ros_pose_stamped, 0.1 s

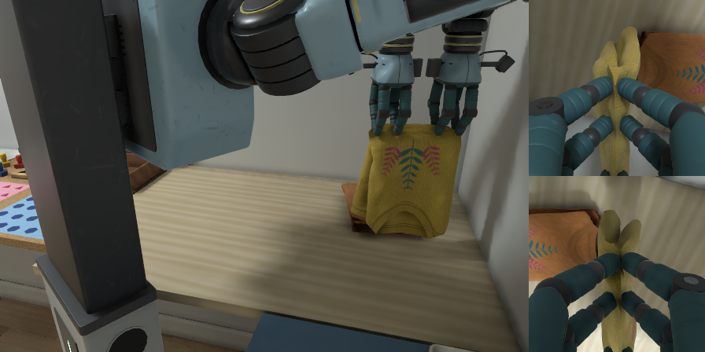R 491 -257 273, 3 3 -100, -71 -71 -4, 0, tips 19 -5 131, 19 11 133, -19 10 132, -19 -7 131. L 410 -177 273, 3 2 -100, 70 71 4, 0, tips 18 7 131, 19 -9 132, -19 -10 132, -19 9 132. Base. Camera -239 -548 465, 62 69 -38, 74 -67 -2
right_pose: {position: {x: 0.4909, y: -0.2566, z: 0.2728}, orientation: {x: -0.924, y: 0.383, z: -0.007, w: 0.018}}
right_gripper: {position: 0.0000}
right_thumb: {thumb_x: 0.0187, thumb_y: -0.0046, thumb_z: 0.1314}
right_index: {index_x: 0.0186, index_y: 0.0110, index_z: 0.1325}
right_middle: {middle_x: -0.0186, middle_y: 0.0100, middle_z: 0.1320}
right_ring: {ring_x: -0.0186, ring_y: -0.0068, ring_z: 0.1313}
left_pose: {position: {x: 0.4101, y: -0.1768, z: 0.2731}, orientation: {x: 0.378, y: 0.926, z: 0.016, w: 0.008}}
left_gripper: {position: 0.0003}
left_thumb: {thumb_x: 0.0184, thumb_y: 0.0070, thumb_z: 0.1307}
left_index: {index_x: 0.0186, index_y: -0.0094, index_z: 0.1325}
left_middle: {middle_x: -0.0186, middle_y: -0.0095, middle_z: 0.1316}
left_ring: {ring_x: -0.0186, ring_y: 0.0092, ring_z: 0.1321}
base: {forward: 0.0000, left: 0.0000, turn_left: 0.000}

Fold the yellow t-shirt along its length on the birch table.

right_pose: {position: {x: 0.4912, y: -0.2566, z: 0.2850}, orientation: {x: -0.924, y: 0.382, z: -0.009, w: 0.024}}
right_thumb: {thumb_x: 0.0184, thumb_y: 0.0258, thumb_z: 0.1089}
right_index: {index_x: 0.0186, index_y: -0.0355, index_z: 0.0946}
right_middle: {middle_x: -0.0186, middle_y: -0.0337, middle_z: 0.0960}
right_ring: {ring_x: -0.0186, ring_y: 0.0347, ring_z: 0.0956}
left_pose: {position: {x: 0.4105, y: -0.1761, z: 0.2844}, orientation: {x: 0.382, y: 0.924, z: 0.022, w: 0.010}}
left_gripper: {position: 0.0000}
left_thumb: {thumb_x: 0.0182, thumb_y: -0.0228, thumb_z: 0.1106}
left_index: {index_x: 0.0186, index_y: 0.0355, index_z: 0.0946}
left_middle: {middle_x: -0.0186, middle_y: 0.0330, middle_z: 0.0970}
left_ring: {ring_x: -0.0186, ring_y: -0.0347, ring_z: 0.0954}
base: {forward: -0.0001, left: 0.0000, turn_left: 0.000}
